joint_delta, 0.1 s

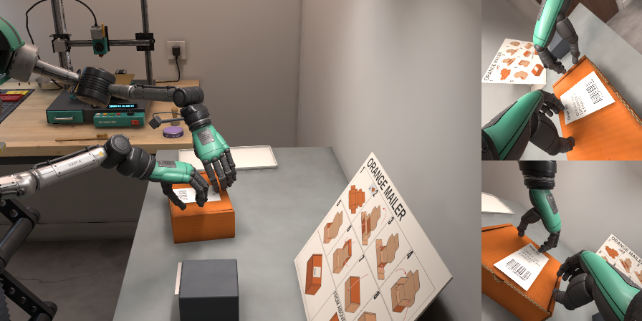R joints 64 43 -78 101 24 -47 58, 579 -73 963, 29 11 -95, 90 29 32, 24, tips 15 28 124, 21 66 126, 4 66 125, -12 67 121, -27 69 110. L joints 63 19 -55 65 63 -63 -40, 625 56 952, 21 15 -97, -38 92 6, 56, tips 15 -11 125, 21 -82 125, 4 -82 125, -13 -83 121, -28 -85 109. Torso joints 330. Base. Camera 739 -1181 1571, -3 91 -41, 100 4 -1

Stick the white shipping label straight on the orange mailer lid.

R529468471432577534426499t500500500i500501499r500500500l500500500 L502492493486495498499504t500500500i502492500m500500500r500501500l500500500 B500500500
